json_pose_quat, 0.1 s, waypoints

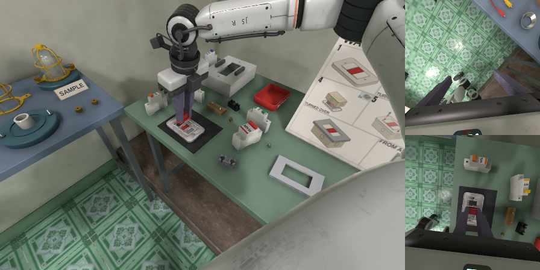R 548 -201 62, 12 4 -99, 29 -96 0, 23. L 380 360 176, 0 0 -100, 90 -44 0, 128. Base. Head -29 48. Camera 139 -38 455, 58 -33 -74, -49 -87 0
{"right": {"position": [0.548, -0.201, 0.062], "rotation": [0.009, -0.987, -0.145, -0.062], "gripper": 0.023}, "left": {"position": [0.380, 0.360, 0.176], "rotation": [0.000, -0.848, -0.530, 0.001], "gripper": 0.128}, "base": [0.000, 0.000, 0.000], "head": [-0.510, 0.838]}

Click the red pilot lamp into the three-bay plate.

{"right": {"position": [0.545, -0.202, 0.044], "rotation": [0.012, -0.986, -0.153, -0.061], "gripper": 0.000}, "left": {"position": [0.380, 0.360, 0.175], "rotation": [-0.005, -0.848, -0.530, 0.001]}, "head": [-0.507, 0.838]}
